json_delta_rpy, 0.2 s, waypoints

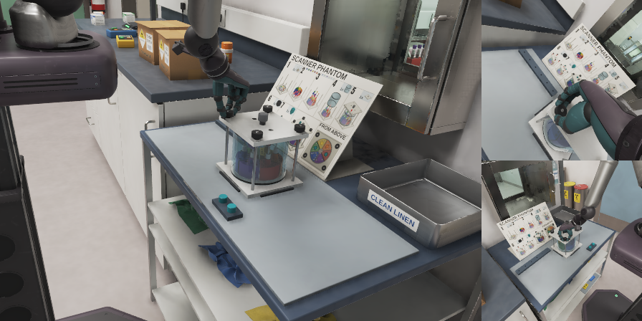R 451 118 957, 4 4 -100, 88 48 5, 17, tips 13 30 123, 24 60 124, 6 65 125, -10 43 56, -22 42 51. Base. Camera 48 -814 1317, 39 81 -44, 91 -41 6

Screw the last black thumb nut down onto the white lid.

{"arm": {"position": {"x": 0.2, "y": -0.3, "z": 0.3}, "rotation": {"roll": -0.1, "pitch": 0.0, "yaw": -9.4}, "grip": 0.02, "thumb": {"thumb_x": 8.8, "thumb_y": 25.7, "thumb_z": -10.0}, "index": {"index_x": -2.0, "index_y": -8.1, "index_z": -3.0}, "middle": {"middle_x": -0.4, "middle_y": -16.6, "middle_z": -7.4}, "ring": {"ring_x": 0.3, "ring_y": -0.3, "ring_z": 0.0}, "little": {"little_x": 0.4, "little_y": 0.0, "little_z": -0.1}}, "base": {"forward": 0.1, "left": -0.2, "turn_left": 0.0}}
